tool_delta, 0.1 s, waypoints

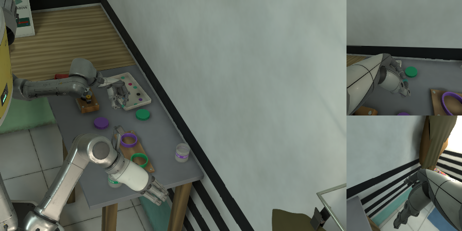R 60 1148 941, 30 87 40, 80 0 -60, 104, tips 9 -10 133, 25 112 135, 7 113 135, -11 113 131. L -50 1292 1444, 39 87 -31, -62 1 -78, 2, tips 18 -38 122, 19 -63 124, 7 -48 70, -11 -46 62. Camera 2162, 8 67 74, 99 -12 0

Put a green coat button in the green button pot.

R500500500500501500500 L529541516498500503498t501494498i500504498m500500500r500500500
